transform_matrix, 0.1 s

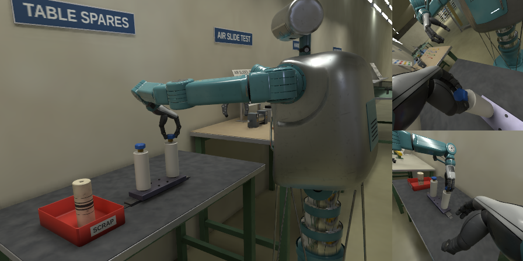R 392 -72 291, -18 38 -91, 92 40 -1, 72, tips 15 3 124, 21 90 126, 4 90 125. L 576 164 220, 0 0 -100, 35 94 0, 30, tips 17 -24 124, 21 -69 125, 4 -70 125. Camera -267 1068 472, 60 -77 -19, -79 -61 -5
right matrix: -0.362 0.915 -0.175 0.392 0.831 0.402 0.383 -0.072 0.421 -0.007 -0.907 0.291; gripper: 0.072; thumb: 0.015 0.003 0.124; index: 0.021 0.090 0.126; middle: 0.004 0.090 0.125
left matrix: -0.937 0.349 0.002 0.576 0.349 0.937 -0.002 0.164 -0.002 -0.001 -1.000 0.220; gripper: 0.030; thumb: 0.017 -0.024 0.124; index: 0.021 -0.069 0.125; middle: 0.004 -0.070 0.125

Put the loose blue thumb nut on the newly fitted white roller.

right matrix: -0.362 0.916 -0.176 0.393 0.831 0.402 0.384 -0.073 0.422 -0.008 -0.907 0.291; gripper: 0.073; index: 0.021 0.091 0.126
left matrix: -0.941 0.337 0.002 0.577 0.337 0.941 -0.001 0.163 -0.003 -0.001 -1.000 0.219; gripper: 0.016; thumb: 0.016 -0.028 0.123; index: 0.021 -0.067 0.124; middle: 0.004 -0.069 0.124
